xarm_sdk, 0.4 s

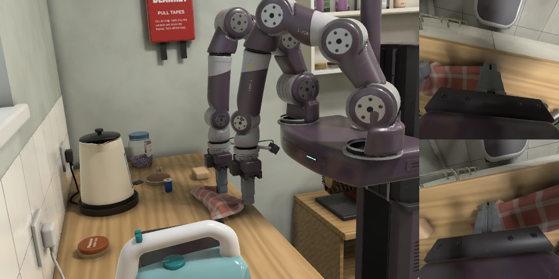R 329 -168 22, -1 0 -100, -2 100 0, 4. L 295 -23 37, 1 -1 -100, -2 100 -1, 3. Base. Camera 624 969 478, -22 -94 -25, -97 24 -7
right.set_servo_cartesian([329.1, -167.7, 21.6, -179.9, -0.6, -178.7])
right.set_gripper_position(33)
left.set_servo_cartesian([295.0, -23.5, 36.8, -179.3, 0.6, -178.7])
left.set_gripper_position(24)
base.move(0.0, 0.0, 0.0)

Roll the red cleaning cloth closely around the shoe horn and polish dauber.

right.set_servo_cartesian([310.2, -167.7, 33.5, -179.7, -0.6, -178.7])
right.set_gripper_position(48)
left.set_servo_cartesian([289.0, -22.5, 36.4, -179.6, 0.5, -178.7])
left.set_gripper_position(6)
base.move(-0.1, 0.0, 0.0)
